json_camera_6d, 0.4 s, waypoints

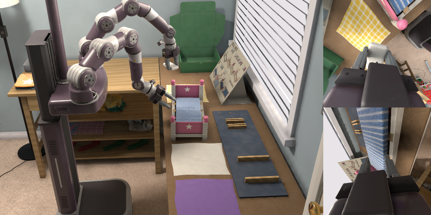R 52 -27 2020, 80 48 36, -59 73 35, 44. L 66 -251 2199, 11 83 55, -82 39 -42, 52. Base. Camera 1876, -2 -86 -50
{"right": {"position": [0.052, -0.027, 2.020], "rotation": [0.090, 0.494, -0.865, -0.591, 0.726, 0.353], "gripper": 0.044}, "left": {"position": [0.066, -0.251, 2.199], "rotation": [0.558, 0.403, -0.725, -0.822, 0.386, -0.418], "gripper": 0.052}, "base": [0.000, 0.000, 0.000]}

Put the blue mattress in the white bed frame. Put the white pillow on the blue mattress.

{"right": {"position": [0.054, -0.067, 1.970], "rotation": [0.509, 0.381, -0.772, -0.515, 0.853, 0.081], "gripper": 0.044}, "left": {"position": [0.067, -0.250, 2.197], "rotation": [0.663, 0.372, -0.650, -0.742, 0.443, -0.503], "gripper": 0.043}, "base": [0.000, 0.000, 0.000]}
